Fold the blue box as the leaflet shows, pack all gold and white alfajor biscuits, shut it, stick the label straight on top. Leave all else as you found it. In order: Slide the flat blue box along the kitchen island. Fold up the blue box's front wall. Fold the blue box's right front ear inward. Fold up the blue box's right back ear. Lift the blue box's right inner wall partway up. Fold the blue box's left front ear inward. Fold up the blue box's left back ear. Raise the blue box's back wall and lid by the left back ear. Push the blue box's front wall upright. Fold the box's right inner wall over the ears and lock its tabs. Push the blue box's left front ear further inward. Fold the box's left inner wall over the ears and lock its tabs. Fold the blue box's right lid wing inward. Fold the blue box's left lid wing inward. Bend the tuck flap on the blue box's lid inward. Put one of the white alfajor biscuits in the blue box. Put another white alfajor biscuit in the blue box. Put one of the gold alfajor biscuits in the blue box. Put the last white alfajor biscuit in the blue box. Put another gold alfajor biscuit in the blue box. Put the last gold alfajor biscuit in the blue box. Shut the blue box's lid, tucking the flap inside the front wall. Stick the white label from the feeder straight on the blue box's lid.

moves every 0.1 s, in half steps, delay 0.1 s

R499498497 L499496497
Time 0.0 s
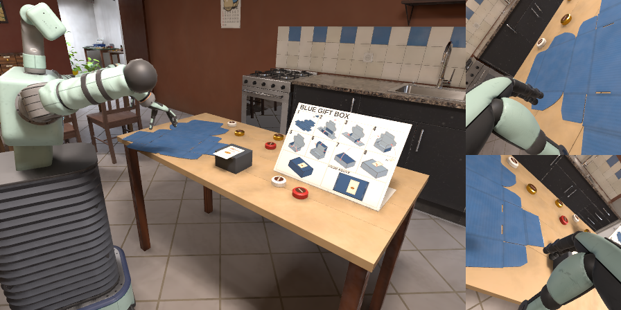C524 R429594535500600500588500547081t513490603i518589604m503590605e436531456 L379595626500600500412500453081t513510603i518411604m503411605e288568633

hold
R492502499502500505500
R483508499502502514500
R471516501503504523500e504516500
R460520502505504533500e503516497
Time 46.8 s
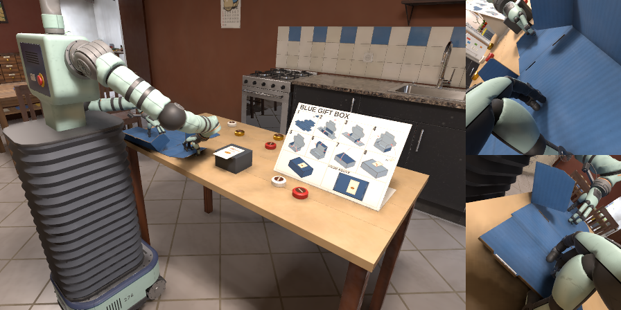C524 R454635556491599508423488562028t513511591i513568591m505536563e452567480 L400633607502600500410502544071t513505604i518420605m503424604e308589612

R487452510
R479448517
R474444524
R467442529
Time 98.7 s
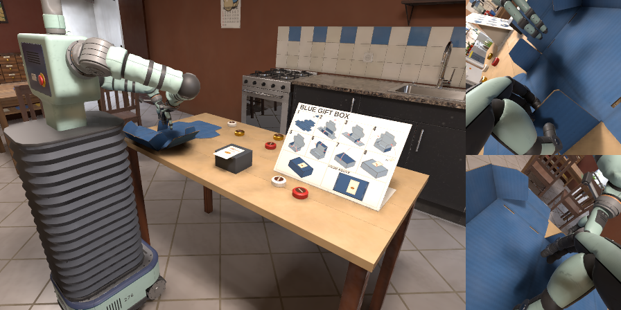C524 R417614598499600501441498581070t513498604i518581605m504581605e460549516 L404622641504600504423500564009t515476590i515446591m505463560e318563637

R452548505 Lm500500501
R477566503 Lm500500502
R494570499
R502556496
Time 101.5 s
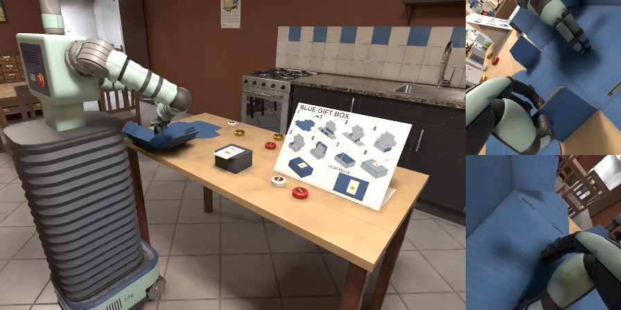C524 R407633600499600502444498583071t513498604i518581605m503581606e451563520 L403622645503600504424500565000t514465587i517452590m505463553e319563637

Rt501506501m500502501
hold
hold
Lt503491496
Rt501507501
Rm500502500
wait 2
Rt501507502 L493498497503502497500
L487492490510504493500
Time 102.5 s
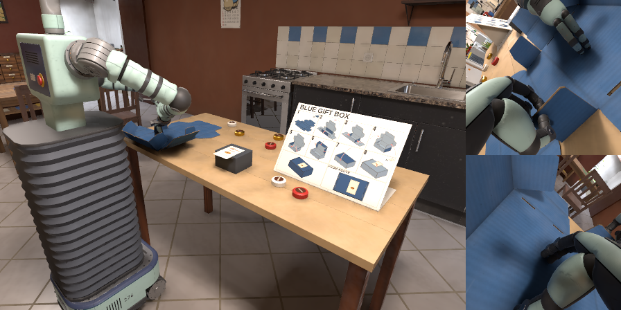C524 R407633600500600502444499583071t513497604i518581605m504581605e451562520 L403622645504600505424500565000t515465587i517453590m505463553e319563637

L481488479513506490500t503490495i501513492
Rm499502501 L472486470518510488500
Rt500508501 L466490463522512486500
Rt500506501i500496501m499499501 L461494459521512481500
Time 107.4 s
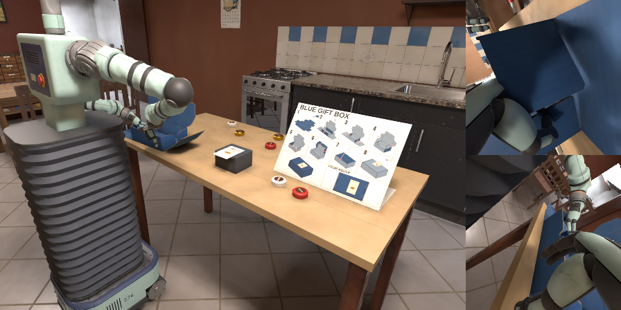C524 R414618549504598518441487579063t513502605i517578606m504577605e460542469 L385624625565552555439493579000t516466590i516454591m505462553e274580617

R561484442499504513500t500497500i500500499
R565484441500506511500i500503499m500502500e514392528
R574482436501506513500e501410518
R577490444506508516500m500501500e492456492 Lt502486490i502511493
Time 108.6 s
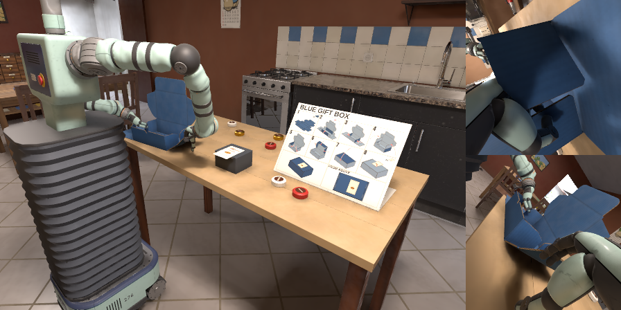C524 R456616543480591535456460580061t513502605i518576605m503576605e465522477 L385624625565552555439492579000t517466590i516454591m505462553e273580616

hold
Ri500501500
R511502500499492497500
R530506496497480497500
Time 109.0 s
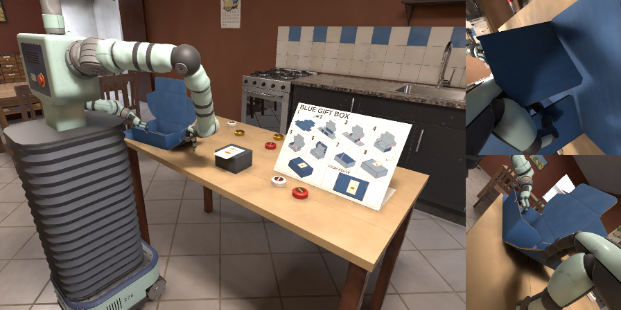C524 R456616543481591536456459580062t513502605i518576605m503576605e465522477 L385624625565552556439492579000t517466590i516454591m505462553e273580616

R543506501496478498500
R549504517498482499500
R546504535500490500500
R541502551502500501500 Lt500486489
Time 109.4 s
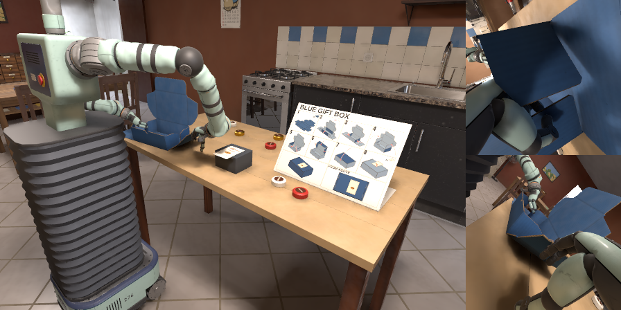C524 R465618545477592531445461573062t513502605i518577606m504577605e467525486 L385624625565552555439492579000t517466590i516454591m505462553e273580616

R512496551504502502500
R471490546507500503500
R449484545514496508500e501506518
R447480546520490515500
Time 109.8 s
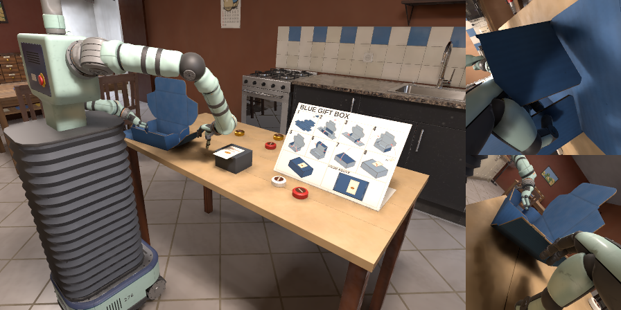C524 R467617556474590534445457572062t513502605i518577606m504577605e467529493 L385624625565552555439492579000t517466590i516454591m505462553e273580616

R448476549522486519500
R450472550521486518500
R447472551516484514500
R446472553513482510500
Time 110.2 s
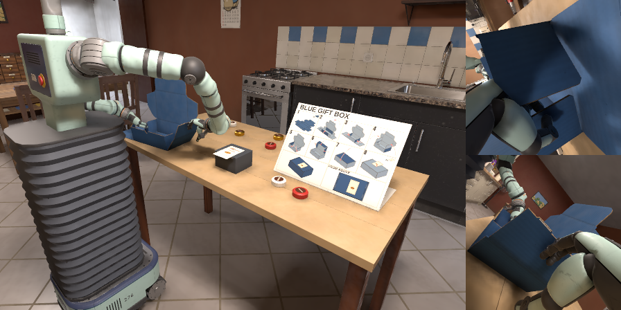C524 R455612567459580543445440559062t513502605i518577605m504577605e467533499 L385624625565552555439492579000t517466590i516454591m505462553e273580616

R444478554508480508500
R443486556503480503500
R444500552497482497500e488502562
R447514546491484490500
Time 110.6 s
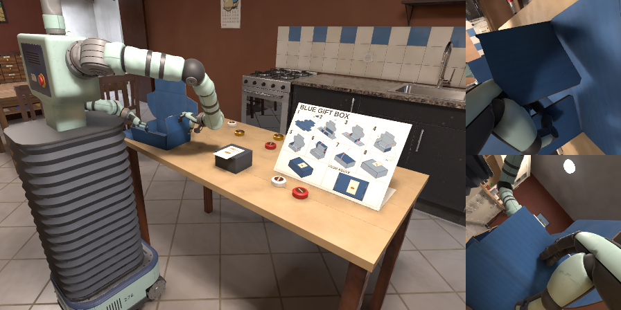C524 R443608579448575541441434547062t513502605i518576606m504577605e465535509 L385624625565552555439492579000t517466590i516454591m505462553e273580616

R455524537487488481500
R467532525483494473500
R480524511486500478500
R492510503
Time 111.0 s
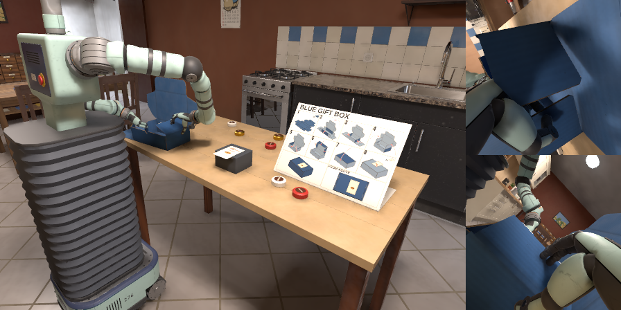C524 R433614587456585529429447546062t513502605i518577606m504576605e463534520 L385624625565552555439493579000t517466590i516454591m505462553e273580616

R498502499499500497500
hold
R499498497499500497500t500499500 Li502510494
R495502496498502495500t500504500i500495500m500494501
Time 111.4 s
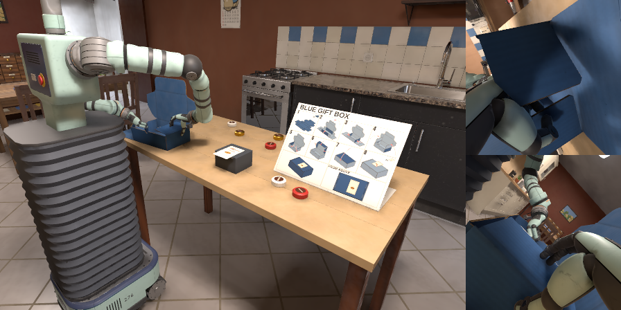C524 R433616587459587527427451548062t513502605i518577605m504577605e462533521 L385624625565552555439493579000t517466590i516454591m505462553e273580616

R488510493495502491500t500510500i500489500m500488501
R485516494490502487500i500489500m500488500
R490518498489502486500t500510500i500489500m500488500
R496518500487500481500t500505500i500497500m500498499
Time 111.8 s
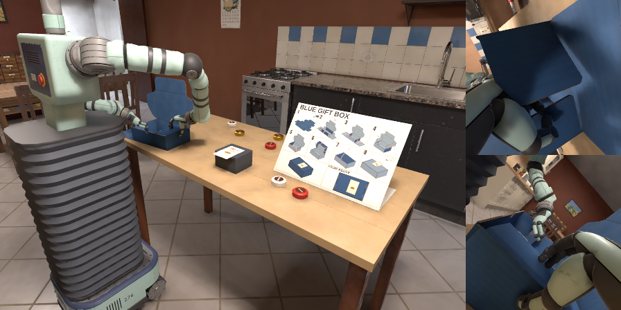C524 R431618586465591524425458551048t513508605i518568606m503570606e462531522 L385624625565552555439493579000t517466590i516454591m505462553e273580616

R498516499482500477500
R498512499481500474500t501508499i500497499m500498499
R499512497483500475500t501506499i500495499
R502508496484500476500t501505499i500494499m500495500
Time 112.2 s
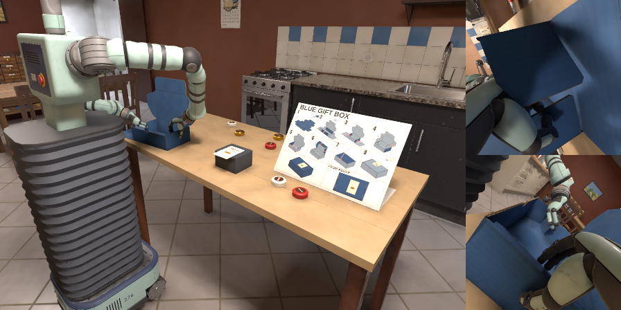C524 R431622586481597513420477555041t513512605i518566605m503567605e461526528 L385624625565552555439493579000t517466590i516454591m505462553e273580616

R502504496486500478500t500504500i500494500m500496500
R501504498487500481500t500504500m500496500
R503504497488500482500t500504500i500495500m500496500
R503502497490500487500t500504500i500495500m500496500
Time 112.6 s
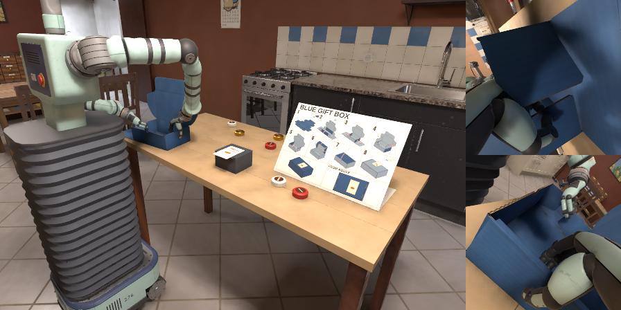C524 R432624585497600502418497557031t513517604i518561605m503562605e457519535 L385624625565552555439493579000t517466590i516454591m505462553e273580616

R502502496494500493500t500504499
R505504493497500497500t500504499i500495499m500497499
R505502493499498497500t500504499i500495499m500497499
R504502495499498497500m500497500
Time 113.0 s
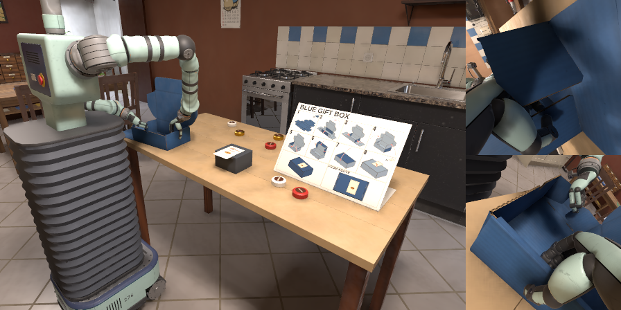C524 R433625585504600497418505557024t513522604i518558605m503559605e455517538 L385624625565552555439493579000t517466590i516454591m505462553e273580616

R504502495499500497500t500504499i500496499
R504500495t500505499i500495499m500497500
R504500495498500499500t500506499i500494499
Rt500506499m500497499
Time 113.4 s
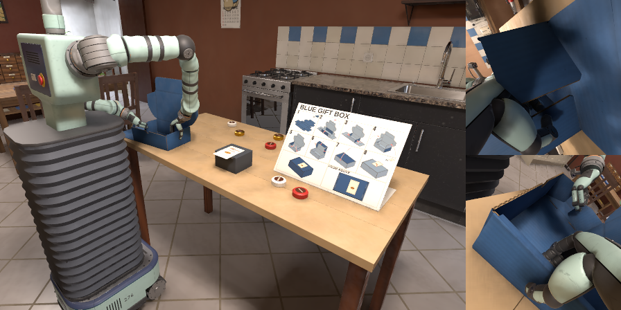C524 R434625584506600497418506556020t513524603i518555604m503557605e454517539 L385624625565552555439493579000t517466589i516454591m505462553e273580616

Rt501508499i499493499m500496499 Lt499486489
Rt501509498i499492498m500495499
Rt501510498i499491498
R502500496t501512497i500490498
R501496498506500507500t501513496i500490497m501495498
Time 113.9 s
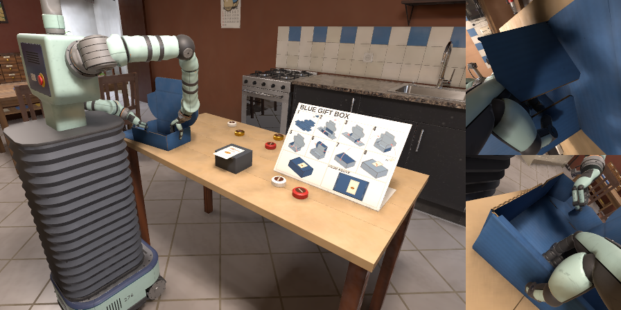C524 R434625584506600496417507556018t513524604i517554605m503555605e454517539 L385624625565552555439493579000t516466589i516454591m505462553e273580616

R499492502512500516500t501514496i500489497
R501490503517500525500t501517495i499488496m501493498
R506492496520500529500t502518494i499487496
R508494491522500529500t502519494
